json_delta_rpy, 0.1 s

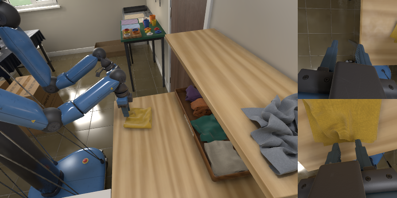R 508 45 56, 1 -1 -100, -13 -99 0, 34. L 493 276 90, 41 -6 -91, -16 -99 0, 40. Base. Camera 590 -596 668, 5 76 -65, 99 -13 -8

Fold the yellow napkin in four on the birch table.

{"right": {"position": {"x": 1.9, "y": 1.0, "z": -2.1}, "rotation": {"roll": 0.2, "pitch": 0.0, "yaw": -0.5}}}
